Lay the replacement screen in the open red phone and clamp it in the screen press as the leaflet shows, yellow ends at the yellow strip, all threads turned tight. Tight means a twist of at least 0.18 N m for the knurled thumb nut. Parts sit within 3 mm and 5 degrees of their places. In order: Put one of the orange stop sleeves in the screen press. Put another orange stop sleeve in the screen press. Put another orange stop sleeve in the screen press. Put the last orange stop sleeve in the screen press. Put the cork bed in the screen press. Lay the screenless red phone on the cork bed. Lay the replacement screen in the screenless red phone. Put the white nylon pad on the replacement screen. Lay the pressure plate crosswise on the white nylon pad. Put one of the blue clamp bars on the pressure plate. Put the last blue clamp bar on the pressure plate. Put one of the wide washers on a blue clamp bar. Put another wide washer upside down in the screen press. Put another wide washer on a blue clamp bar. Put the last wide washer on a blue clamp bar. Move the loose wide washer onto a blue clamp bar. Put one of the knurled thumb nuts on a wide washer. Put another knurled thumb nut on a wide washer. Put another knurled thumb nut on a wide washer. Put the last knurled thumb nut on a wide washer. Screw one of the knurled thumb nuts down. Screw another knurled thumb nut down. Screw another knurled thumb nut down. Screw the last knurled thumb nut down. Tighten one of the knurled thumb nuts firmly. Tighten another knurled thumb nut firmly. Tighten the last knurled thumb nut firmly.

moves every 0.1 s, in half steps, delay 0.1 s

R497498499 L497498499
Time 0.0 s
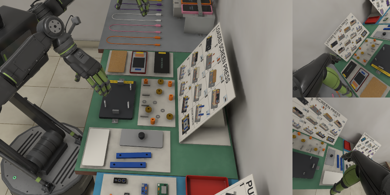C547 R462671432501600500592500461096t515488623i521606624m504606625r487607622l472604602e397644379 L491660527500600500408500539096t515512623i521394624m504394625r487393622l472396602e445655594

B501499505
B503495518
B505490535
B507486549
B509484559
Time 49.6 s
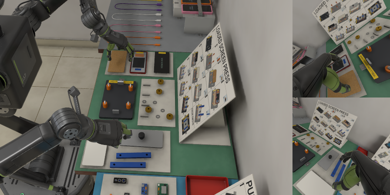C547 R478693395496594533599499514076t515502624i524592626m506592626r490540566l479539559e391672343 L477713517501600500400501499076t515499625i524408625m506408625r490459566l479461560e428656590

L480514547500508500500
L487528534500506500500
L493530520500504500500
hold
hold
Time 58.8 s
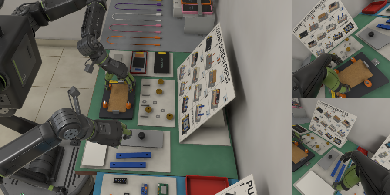C547 R478694395496594534599499514076t515502624i524592626m506592626r490540566l479539559e391671343 L480714471500600498400500506076t515499625i524408626m506408625r490460566l479461559e453652549

L536494614e461508600
L536500619e455516602
L537502621e447518596
L535502620502500499500e443520588
L536502619e441522577
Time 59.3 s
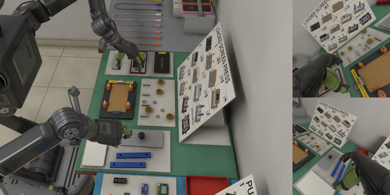C547 R478693395496594533599499514076t515502624i524592626m506592626r490540566l479539559e391672343 L491713506500600499400501506076t515499625i524408626m506408625r490460566l479461559e438654579

L536502619501498497500
L530514598
L518534563502500499500
L510536531
hold
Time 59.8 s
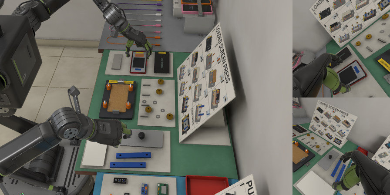C547 R478693395496594533599499514076t515502624i524592626m506592626r490540566l479539559e391672343 L498718527501600500400501506076t515499625i524408626m506408625r490460566l479461559e428660591

L499502503
hold
hold
L498516501
L499532503500498500500
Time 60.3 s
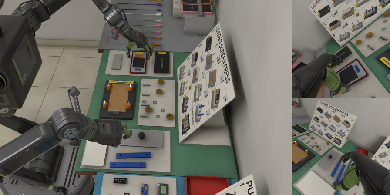C547 R478693395496594533599499514076t515502624i524592626m506592626r490540566l479539559e391672343 L498720528502600500400502506076t515499625i524408626m506408625r490460566l479461559e428661591

L499534503
L498524501
L496512502
Le498494501
L498498501
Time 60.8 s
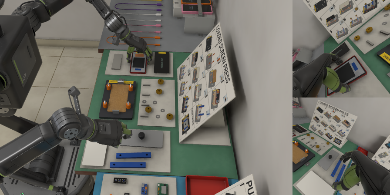C547 R478693395496594533599500514076t515502624i524592626m506592626r490540566l479539559e391672343 L498727528501600500400501505076t515499625i524408626m506408625r490460566l479461559e429664591

hold
Lt500495500i500505500m500506500
Lt500489500i500511500m500512500
Li500511500m500512500
Lt500501500i500499500m500500499
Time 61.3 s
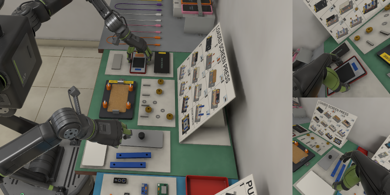C547 R478693395496594533599499514076t515502624i524592626m506592626r490540566l479539559e391672343 L499727528502600500400502505064t515494625i524415626m506415625r490460566l479461559e429664591

Lt500494500i499501500m500504499r500500499l500500499
Lt501493500r500500497l501500498
Lt501490500i500505500m500506500l501500497
Lt501492499m500507499r500500497
Lt501491499i500504499r500500497l500500498
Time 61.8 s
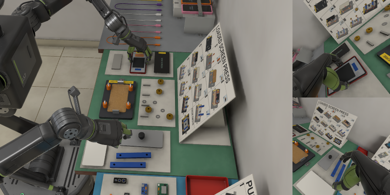C547 R478693395496594533599499514076t515502624i524592626m506592626r490540566l479539559e391672343 L499727528502600500400502505058t515489624i524418626m507415625r490460562l479461556e429663591

Lt501489499m500508499r500500497l500499498
Lt501488499i500505500r500500497l500499498
Lt501487499m499509499r500499498l500499498
Lt501486499i499506500r500499498l500499498
Lt501484498m499510498
Lt501483498i499507499m500511498r499499498l500499498
hold
Lt501482498i500508499r500499498
hold
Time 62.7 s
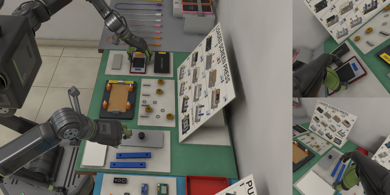C547 R478693395496594533599499514076t515502624i524592626m506592626r490540566l479539559e391672343 L499727528502600500400502505057t515489624i523418625m506415625r490458557l478459552e429663591

hold
L498472501
L496442497r499499499
L489424474
L480430445
L471456416e538466457
